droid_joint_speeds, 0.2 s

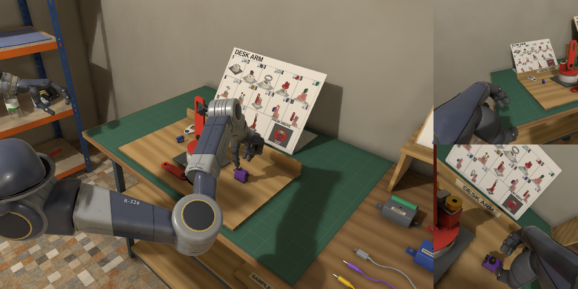R joints 43 82 -70 74 60 -73 26, 647 -264 87, 0 0 -100, 100 1 0, 30, tips 15 24 124, 23 69 125, 6 69 125, -10 40 66, -21 39 59. L joints 75 35 -16 118 81 -104 6, 383 332 147, 29 -54 -79, -95 -3 -32, 46, tips 15 -16 124, 24 -77 125, 6 -78 125, -10 -40 66, -21 -40 59. Torso joints 459. Base. Camera -7 -727 657, 63 55 -55, 67 -74 3

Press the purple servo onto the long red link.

[-0.01, 0.00, 0.00, -0.01, 0.00, 0.00, 0.00, 0.69, 0.000, 0.000, 0.000, 0.000, 0.000, 0.000, 0.000, 0.000, 0.000, 0.000, 0.000, 0.000, 0.000, 0.000, 0.000, 0.00, 0.00, 0.00, 0.00, 0.00, -0.01, -0.01, 0.53, 0.000, 0.000, 0.000, 0.000, 0.000, 0.000, 0.000, 0.000, 0.000, 0.000, 0.000, 0.000, 0.000, 0.000, 0.000, 0.000, 0.000, 0.000, 0.00]
